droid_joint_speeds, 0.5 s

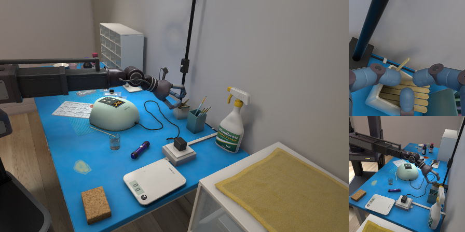R joints -60 112 113 -7 -28 91, 498 761 752, 49 74 -46, 86 -50 11, 16, tips 0 -16 132, 14 8 132, -14 8 132. Torso joints 385. Camera 941 -5 1170, -45 74 -50, 81 57 11

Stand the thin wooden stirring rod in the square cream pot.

[0.00, 0.000, 0.000, 0.00, 0.00, 0.00, 0.88, 0.000, 0.000, 0.000, 0.000, 0.000, 0.000, 0.000, 0.000, 0.000, 0.048]
